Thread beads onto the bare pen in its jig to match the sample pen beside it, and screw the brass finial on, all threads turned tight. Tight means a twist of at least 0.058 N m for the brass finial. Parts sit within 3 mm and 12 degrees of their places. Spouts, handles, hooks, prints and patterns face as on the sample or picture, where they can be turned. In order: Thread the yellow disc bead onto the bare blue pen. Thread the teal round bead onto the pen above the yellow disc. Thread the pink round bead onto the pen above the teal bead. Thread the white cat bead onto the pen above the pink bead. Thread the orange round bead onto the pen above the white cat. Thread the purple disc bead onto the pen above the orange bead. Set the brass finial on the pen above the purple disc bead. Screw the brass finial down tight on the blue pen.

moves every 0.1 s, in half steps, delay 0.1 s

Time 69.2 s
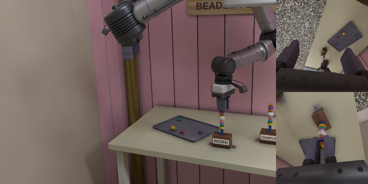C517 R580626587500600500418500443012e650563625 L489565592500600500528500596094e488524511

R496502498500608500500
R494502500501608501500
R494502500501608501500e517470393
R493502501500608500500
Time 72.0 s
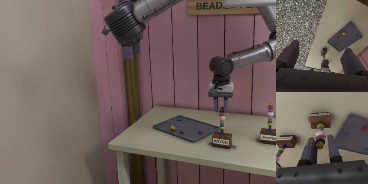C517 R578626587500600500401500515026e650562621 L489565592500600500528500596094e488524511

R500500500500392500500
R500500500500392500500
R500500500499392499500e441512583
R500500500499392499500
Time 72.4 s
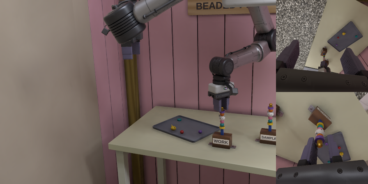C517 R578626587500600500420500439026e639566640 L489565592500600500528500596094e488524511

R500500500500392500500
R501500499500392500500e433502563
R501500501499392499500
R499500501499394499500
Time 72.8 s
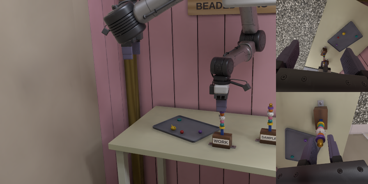C517 R578626587500600501479500402026e629566650 L489565592500600500528500596094e488524511

R501500499499394499500
R501500499500392500500e427496539
R500500500500392500500
R499500501500392500500
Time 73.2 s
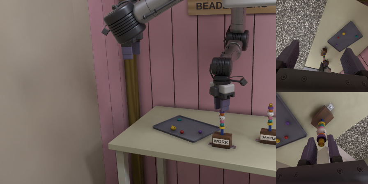C517 R578626588499600500563501422026e610565662 L489565592500600500528500596094e488524511

R501500499499392499500
R501500499499392499500e423486520
R500498500500392500500
R499498501500392500500
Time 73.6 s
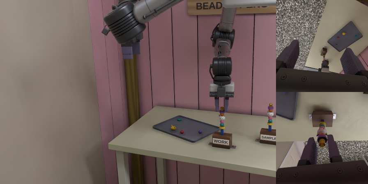C517 R579626588500600500600500491026e595562666 L489565592500600500528500596094e488524511

R501500499500392500500
R501500499500392500500
R500500500500394500500e414478496
R500500500501394499500
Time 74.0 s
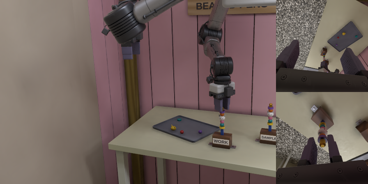C517 R579626588500600500576501565026e578558667 L489565592500600500528500596094e488524511

R500500500501392499500
R501500499499392499500
R501500501500392500500e441478484
R500498500500392500500e471488489
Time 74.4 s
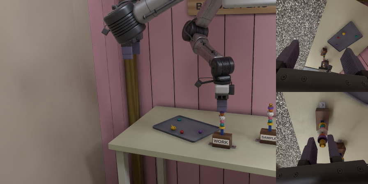C517 R579626588499600500507500600026e562553663 L489565592500600500528500596094e488524511

R503498500501392499500e494498497
R500500500501394499500e501500501
R500500500500408500500e501500501
R500500500500426500500e499498501
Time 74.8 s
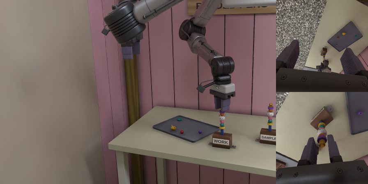C517 R579626588500600500437500577026e561553663 L489565592500600500528500596094e488524511

R500500500500458500500
R500500500500484500500
hold
hold
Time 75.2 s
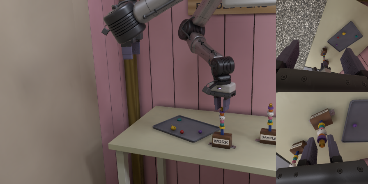C517 R579626588500600500423499564026e560552662 L489565592500600500528500596094e488524511

R501500499499502499484
hold
R500500500500500500500
hold
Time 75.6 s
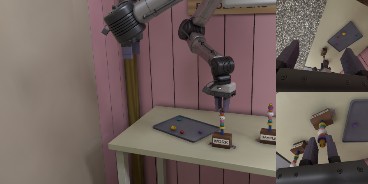C517 R579626588500600500423500564017e560552663 L489565592500600500528500596094e488524511

hold
R500500500500500500497
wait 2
R500500500500506500500
R500500500500530500500
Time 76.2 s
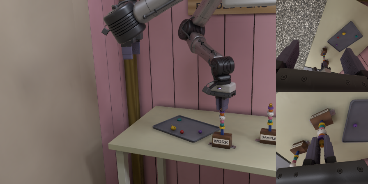C517 R579626588500600500424500565012e560553663 L489565592500600500528500596094e488524511

R500500500500558500500
R500500500500584500500
R500500500500600500500
R500500500500606500500
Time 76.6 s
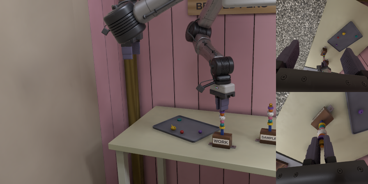C517 R579626588500600500471500596012e573557666 L489565592500600500528500596094e488524511

R501502501500608500500
R500502500500608500500
R500500500501608501500
R500500500501608501500
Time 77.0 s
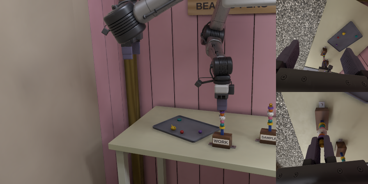C517 R579626588501600500539500592012e586560667 L489565592500600500528500596094e488524511

R500500500500608500500
R500500500500606500500
R501500499500608500500
R501500499500608500500
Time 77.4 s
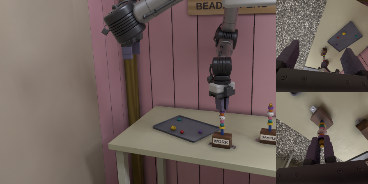C517 R579626588501600500596499527012e607564663 L489565592500600500528500596094e488524511

R500500500501608501500
R500500500501608501500
R500500500500608500500
R500500500500606500500
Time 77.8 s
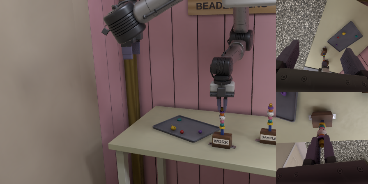C517 R579626588500600500586500449012e622566656 L489565592500600500528500596094e488524511

R500500497500606500500
R500500497500608500500
R500500500500608500500
R500500500501608501500
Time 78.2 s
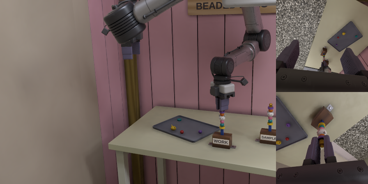C517 R579626588501600500534499406012e633566647 L489565592500600500528500596094e488524511

R500500500501608501500
R501500499500608500500
R500500500500608500500e548484417
R499500499500608500500
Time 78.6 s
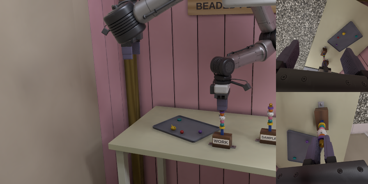C517 R579626588500600500447500415012e649563627 L489565592500600500528500596094e488524511

R499500499501606501500
R500500497501606501500
R500500500500608500500e523472396
R500500500500608500500
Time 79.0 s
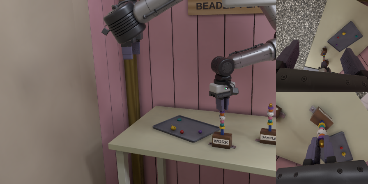C517 R579626588500600500402500479012e656557605 L489565592500600500528500596094e488524511

R500500500500608500500e503468401
R500500497500608500500e499480443
R500500500503606500500e498492477
R500500503503608500500e499498493
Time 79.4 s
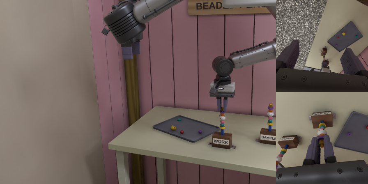C517 R579626588500600500411500546012e656553592 L489565592500600500528500596094e488524511

R499500499500606500500e499498496
R497500500499592501500e500502506
R497500500500574500500e499500499
R500500500500544500500
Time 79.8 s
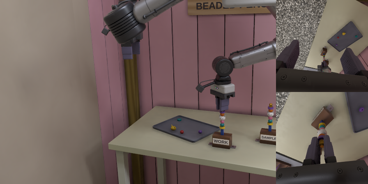C517 R579626588500600500463500593012e656552591 L489565592500600500528500596094e488524511

hold
hold
hold
R500500500500500500514
hold
